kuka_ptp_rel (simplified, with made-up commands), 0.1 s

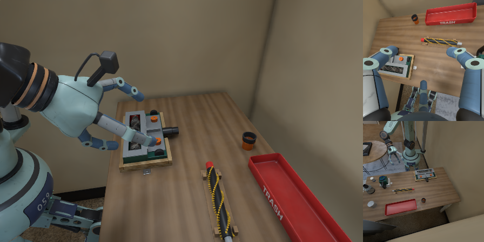R joints 44 -11 128 64 61 31, 373 -105 285, 61 39 -70, -13 -81 -57, 105, tips 0 -64 147, 51 30 147, -51 30 147. Torso joints 146. Base. Camera 455 -423 517, 3 82 -57, 100 -4 -1

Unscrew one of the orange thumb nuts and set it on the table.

PTP_REL {A1 -5.58, A2 0.23, A3 -1.82, A4 -5.72, A5 -1.89, A6 11.90}
GRIP(87.2)
SET_thumb({thumb_x 0.0, thumb_y 2.6, thumb_z 0.0})
SET_index({index_x -3.1, index_y -1.6, index_z 0.0})
SET_middle({middle_x 3.1, middle_y -1.7, middle_z 0.0})
